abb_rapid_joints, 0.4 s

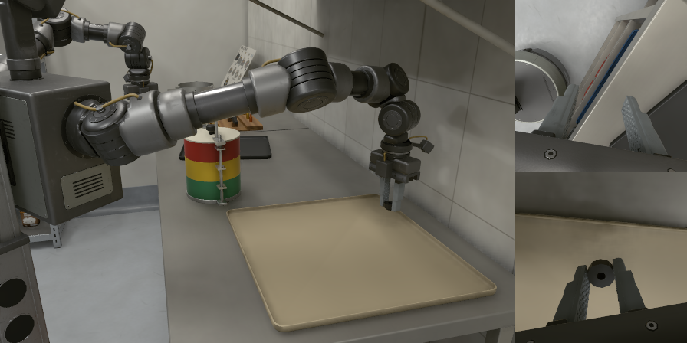R joints 119 53 -145 52 -76 33 -73, 511 -669 50, 0 0 -100, -38 -92 0, 26. L joints 123 25 -123 87 -73 30 34, 580 261 122, 1 0 -100, 91 -41 1, 49. Torso joints 634. Base. Camera -453 -963 484, 77 54 -35, 57 -82 0
T_ROB_R: MoveAbsJ [119.1,52.7,-145.2,51.8,-75.5,32.6,-72.5], vmax, fine, tool0;
T_ROB_R: g_MoveTo 26.4;
T_ROB_L: MoveAbsJ [123.1,25.0,-123.3,87.2,-73.3,30.1,33.6], vmax, fine, tool0;
T_ROB_L: g_MoveTo 48.9;
Set_torso [634.1];
Set_base [0.0,0.0,0.0];

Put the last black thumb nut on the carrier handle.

T_ROB_R: MoveAbsJ [131.7,56.5,-144.4,72.5,-80.0,26.2,-82.5], vmax, fine, tool0;
T_ROB_R: g_MoveTo 0.4;
T_ROB_L: MoveAbsJ [123.0,25.0,-123.4,87.1,-73.3,30.1,33.5], vmax, fine, tool0;
